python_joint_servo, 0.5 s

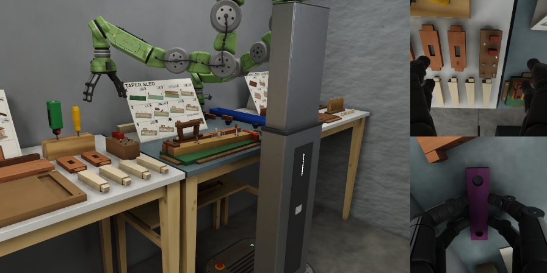R joints -2 40 10 35 149 102 -10, 643 -175 14, 0 0 -100, -94 34 0, 23, tips 18 -19 146, 18 19 146, -18 19 146, -18 -19 146. L joints 45 2 80 36 73 -163 118, 410 528 243, 0 0 -100, 0 -100 0, 126, tips 18 74 147, 18 -74 147, -18 -74 147, -18 74 147. Torso joints 815. Base. Camera -765 1104 436, 70 -66 -27, -69 -73 1
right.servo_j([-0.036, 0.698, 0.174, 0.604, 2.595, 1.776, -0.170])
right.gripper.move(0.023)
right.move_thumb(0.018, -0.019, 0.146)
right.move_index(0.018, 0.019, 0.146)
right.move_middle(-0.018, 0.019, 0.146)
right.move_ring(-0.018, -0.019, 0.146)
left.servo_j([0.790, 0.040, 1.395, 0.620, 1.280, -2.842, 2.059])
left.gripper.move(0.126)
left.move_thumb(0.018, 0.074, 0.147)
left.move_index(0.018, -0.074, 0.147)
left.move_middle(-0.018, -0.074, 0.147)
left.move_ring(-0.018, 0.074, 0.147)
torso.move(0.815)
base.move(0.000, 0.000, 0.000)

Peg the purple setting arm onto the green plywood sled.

right.servo_j([-0.037, 0.630, 0.290, 0.670, 2.520, 1.932, -0.244])
right.gripper.move(0.008)
right.move_thumb(0.018, -0.007, 0.142)
right.move_index(0.018, 0.001, 0.139)
right.move_middle(-0.018, 0.001, 0.139)
right.move_ring(-0.018, 0.001, 0.138)
left.servo_j([0.791, 0.039, 1.396, 0.620, 1.280, -2.842, 2.059])
